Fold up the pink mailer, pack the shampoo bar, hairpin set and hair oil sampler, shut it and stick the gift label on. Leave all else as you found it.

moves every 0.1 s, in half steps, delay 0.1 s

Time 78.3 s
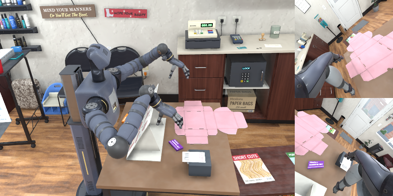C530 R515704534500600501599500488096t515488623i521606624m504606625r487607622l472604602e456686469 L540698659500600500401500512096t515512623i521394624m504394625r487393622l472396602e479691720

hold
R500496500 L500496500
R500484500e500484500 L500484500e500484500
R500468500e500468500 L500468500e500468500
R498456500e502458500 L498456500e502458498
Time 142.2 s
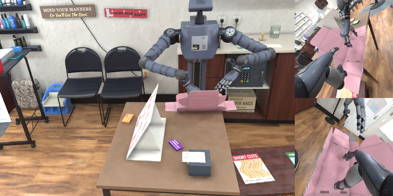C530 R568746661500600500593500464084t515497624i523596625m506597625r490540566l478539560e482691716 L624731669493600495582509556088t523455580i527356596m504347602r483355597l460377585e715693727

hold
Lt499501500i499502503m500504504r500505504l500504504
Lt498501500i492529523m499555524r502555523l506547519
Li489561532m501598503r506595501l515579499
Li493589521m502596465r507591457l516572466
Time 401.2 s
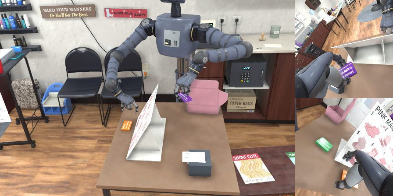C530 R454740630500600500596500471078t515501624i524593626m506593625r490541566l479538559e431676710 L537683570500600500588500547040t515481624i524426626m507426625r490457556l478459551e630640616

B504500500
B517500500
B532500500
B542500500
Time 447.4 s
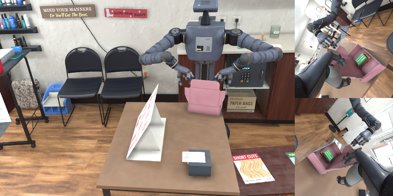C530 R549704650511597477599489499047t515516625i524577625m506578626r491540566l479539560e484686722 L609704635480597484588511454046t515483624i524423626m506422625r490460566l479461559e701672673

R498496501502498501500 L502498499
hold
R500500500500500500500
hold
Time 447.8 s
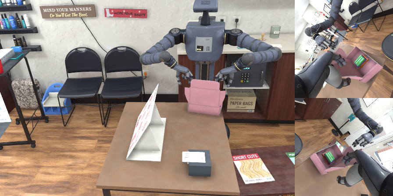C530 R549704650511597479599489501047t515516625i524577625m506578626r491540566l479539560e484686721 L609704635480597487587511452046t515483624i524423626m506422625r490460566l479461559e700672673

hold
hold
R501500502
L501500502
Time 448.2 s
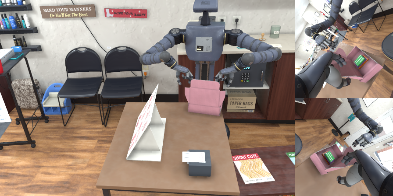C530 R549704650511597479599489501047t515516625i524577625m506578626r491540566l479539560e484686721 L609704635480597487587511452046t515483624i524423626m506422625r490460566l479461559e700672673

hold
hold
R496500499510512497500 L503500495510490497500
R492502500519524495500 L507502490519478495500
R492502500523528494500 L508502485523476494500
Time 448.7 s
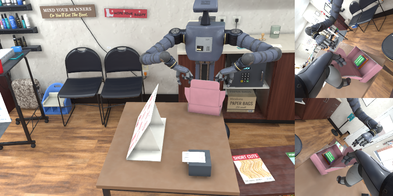C530 R548704650511598484599487494047t515516625i524577625m506578626r491540566l479539560e484686721 L610704635482598491590512457046t515483624i524423626m506422625r490460566l479461559e700672673

R492504500523528494500 L508502485523476494500
R489504499523528494500 L510502485523476492500
R489502499523528494500 L511502487525476491500
R489502499523526494500e493492506 L511502487525476493500
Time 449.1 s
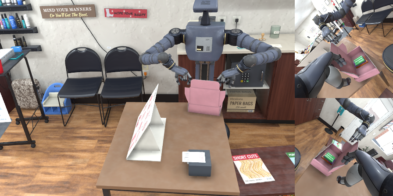C530 R546705651514599499595486471047t515516625i524577625m506578626r491540566l479539560e483686722 L612705632488599506597513477046t515483624i524423626m506422625r490460566l479461559e698672672

R492504500523526494500 L510504485523476494500
R492504500523528494500 L510504485523476492500
R490504501523528494500 L511504487523476492500
R489504499523528494500 L511504487523476494500
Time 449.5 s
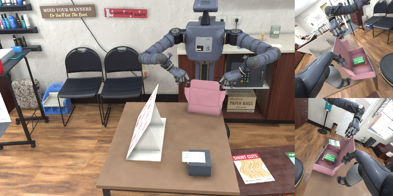C530 R545705651521597513585489449047t515516625i524577625m506578626r491540566l479539560e482685724 L615705629491597523600510498046t515483624i524423626m506422625r490460566l479461559e697671671

R489504499523528494500 L511504487523476494500
R489506499523528494500 L510504485523476494500
R491506498523526494500 L510504485523478492500
R491508496523526494500 L508506485523478492500
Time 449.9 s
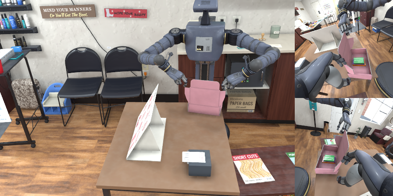C530 R542706651530592525572496431047t515516625i524577625m506578626r491540566l479539560e481685725 L617706627490592538598503517046t515483624i524423626m506422625r490460566l479461559e695671670

R490510494523528494500 L505510482521476494500
R491516490523528494500 L498522478521478494500e483500490
R497524482521524494500 L487534475519480493500
R516542469512514497500 L464544481
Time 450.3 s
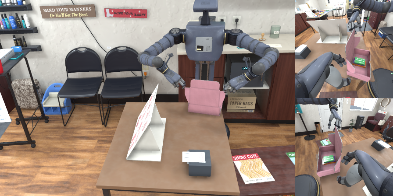C530 R541709650540585533556506417047t515516625i524577625m506578626r491540566l479539560e481686725 L617709623487585551594494533046t515483624i524423626m506422625r490460566l479461559e691672668

R536554459504506499500e531514469 L446552492502496499500
R544550465 L445544505
R544532479498502501500 L458532512500498500500
R532516497499516498500 L475516515500488500500
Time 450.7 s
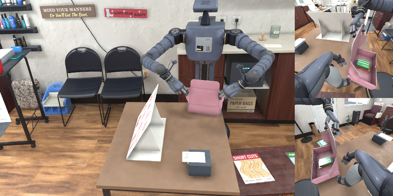C530 R549719642543583535552509415047t515516625i524577625m506578626r491540566l479539560e488689719 L606719622486583553593492537046t515483624i524423626m506422625r490460566l479461559e684676665

R515504508501532498500 L492504517502476501500
R508498512501538498500 L500498515502470501500
R510498514501536498500 L499498513502470501500
R511500509503530495500 L497500513505472503500e533492516
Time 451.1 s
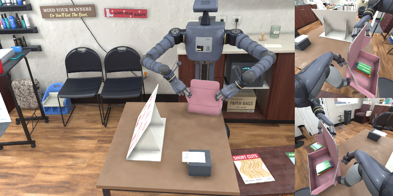C530 R553720643551582525532509406047t514516625i524577625m506578626r491540566l479539560e483691725 L604720625477583551585491552046t515483624i524423626m506422625r490460566l479461559e692676669

R514500504502522493500t501501500 L493502512507478504500
R517502501504512491500 L487500512510490506500
R521502500504502491500t502501499 L485500513509498504500t501500500
L490500507505500503500
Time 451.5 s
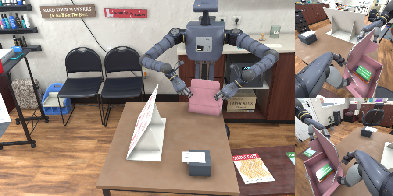C530 R556721644558579520519510402047t514515625i524577625m506578626r491540566l479539560e483692727 L602721628468579553578490562046t513484624i524423626m506422625r490460566l479461559e694676670

Rt503502500 Lt503499500
R502498501499500498500
hold
R500500500t503503500 Lt503498500
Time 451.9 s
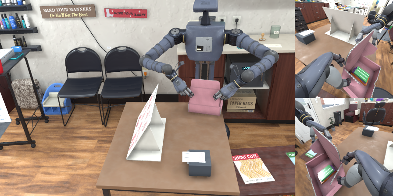C530 R557721644560578520520510403047t514515624i524577625m506578626r491540566l479539560e483693727 L601721628467578554578490562047t514485624i524423626m506422625r490460566l479461559e694677670

Rt503503500i500499500m500497499 L498500501t503499500i500503500m500502500
R504498499495496497500t501505500i500495500m500494499 L497498503498506507500t501499500i500506500m500505500
R508496500488490493500 L493496504494512516500
R508496500487496491500t501505500i500495500m500495500 L493496504496504516500i500506500m500505500
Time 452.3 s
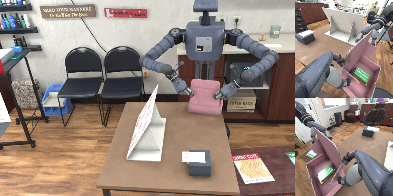C530 R558720644560577519523507403042t514517624i524574625m506574625r491540566l479539560e483694727 L600720628466577554580494559043t514485624i524427626m506426625r490460566l479461559e694679671

R508498498493510491500t501505500i500496500m500496500 L493498504502488508500t501499500i500506500m500505500
R506500498500520494500i500496500m500496500 L495500504505480505500i500506500m500505500
R506500500502524493500t502506500i500496500m500496500 L495502504505478505500i500506500m500505500
R506500498500524494500t502506500i500496500m500496500e491498513 L495502504505476503500i500506500m500505500
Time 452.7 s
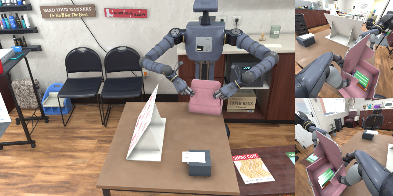C530 R559720643566574512515502401035t513518625i524569625m506569625r491540566l479539560e482696730 L599720629457574552575498566038t513486624i524434626m506432625r490460566l479461559e698680673

R505502496500524494500t502501500i500496500m500496500 L495502504505476503500i500506500m500505500
R505502496500524494500i500496500m500496500 L494500502504476505500m500505500
R506502498500524494500i500496500m500496500 L494502502504476505500i500500499m500505500
R504500499500522492500i500495500m500496500 L496502501504476505500m500505500
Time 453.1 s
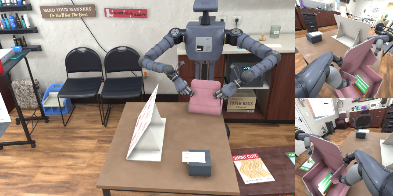C530 R560720642570571500497502400030t513519625i524564625m506564625r491540566l479539560e481697733 L597720629446571545563498578032t513486624i524441626m506438625r490460566l479461559e702679676

R503500497500522492500i500495500m500496500 L496500501504478505500m500505500e512486505
R503502497500524494500i500495500m500496500 L496500499504478505500m500505500
R503502497500524494500i500495500m500496500 L497502497504476505500i500499500m500505500
R504502499498524494500i500499500m500495500 L498502499504476505500m500505500
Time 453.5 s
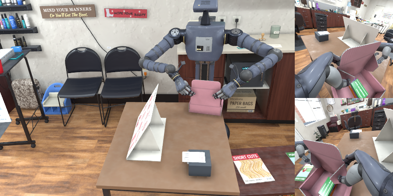C530 R561720641573567487481502402025t513519624i524559626m506559625r491540566l479539560e482701735 L596720628436568537548498588029t513486624i524439625m506444625r490460566l479461559e705676677

R504502499498524494500i500501500m500495500 L498502501504478505500t502494500m500501499
R501502498499516496500m500495500 L498500501501484504500t503478497i499507498m499506496r500500499l500500499
R501502498499508498500t503512499i499495499m500498499r499501500l500500499 Lt504464490i498514495m499512492r500500497l500500497
R502500499t503512498r499501499 Lt505462486i497517493m499517490l501500497
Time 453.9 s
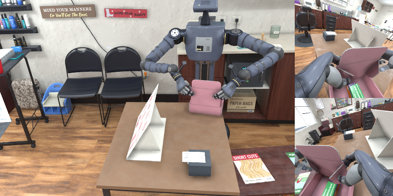C530 R561720640573565477468502405023t513519625i524559626m507554626r491540566l479539560e484705737 L596720628429565529536498593016t514475624i523442624m506447624r490460565l479461559e706674678

Rt502513498i499493499m499497498r500501498l500501498 Lt502481493i498509496m499513492r500500497
R500500500t501510498i499494498m499493497r500500497l501501498 Lt501482494i499509498m498517492r500500497l501499498
Rt501509499i499493498m499492497r500500497l501501498 Lt501479492i499510497m499518491l501499498
Rt501510498m500492496l500500498 Lt502476490i499511496m498518490r500500497l500500498
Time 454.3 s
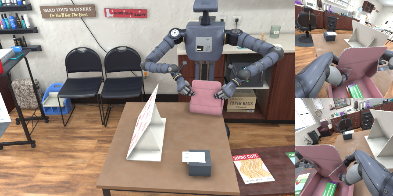C530 R561720640572565476467502406013t514526624i523554625m506554625r490540563l479540557e484705737 L596720628429565529536498593003t515468623i522449622m506451623r491460561l479460555e706674678

Rt501512498i499494499r500501498l500500498 Lt502472488i498510495m498518489r499500497l500500498
Rt501513497i499494498m499493497r500501498 Lt502468486i497514494m497522488l500500498
Rt500513497i499493498m499492497l500500499 Lr500499498l500499498
Rt500514497i499493498m499492497l500500499
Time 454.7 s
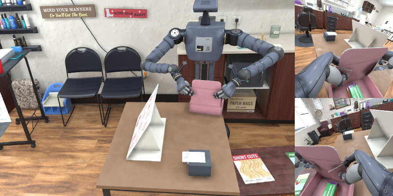C530 R561720640572565476467502406005t514530624i523550625m506550624r490541561l479540555e484705737 L595720628429565529536498593003t515469623i521451623m506452625r490460558l479460553e706674678

Rt500514496i499493498m500492497r500501499
Rt500515496i498493498m499492497r500501498l501501499 Lt502466485r499499499l500499499
Rt500509498i499496499m499495498r500500499l500500499 L498502501
R498500499500498500500t500502499i500500499m500500499r500499501l500500501 L493502498
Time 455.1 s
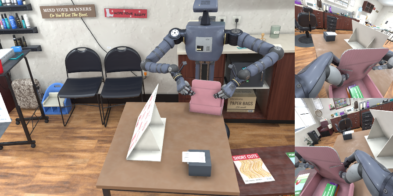C530 R561720640572565476467502406001t514532624i523548625m506548624r490542559l479541554e484705737 L595720628429565528536498593002t515470623i519452623m506453625r490459557l479459551e706674678

R496500495t500499499i500502499m500502499 L487500497r500499499
R493500491t500498500i500503500m500503500l500500501 L483500499502498501500
R493500491500498500500t500497500i500504500m500504500 L481502499
R494500493 L483500499500498500500
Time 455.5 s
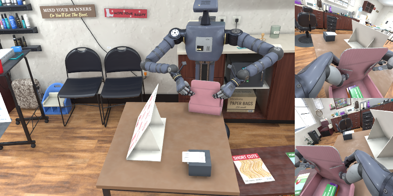C530 R560720639573565477468502405007t513528624i523551625m506550624r490541561l478540555e484704736 L593720627429564528535498594002t514470623i519452623m506453625r490458556l478459551e704674676

R496500493i500502500m500502500 L483500499
R496500493t502501500i500501500 L483500499500498500500t501466485i500513493r500499500
R496500493500498500500 L485500498
hold
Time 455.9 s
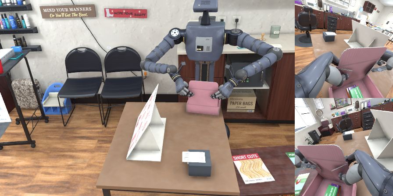C530 R559720638573565478469502405012t513526624i523554625m506553624r490541561l478540555e483703735 L590720627429565527534498594002t514470623i520452623m506453625r490458556l478459551e702674675

Rt502502499i500499500
Rt502503499
Lt500466485i498512494
Rt502502500i501502500m500497501r500499506l501499505
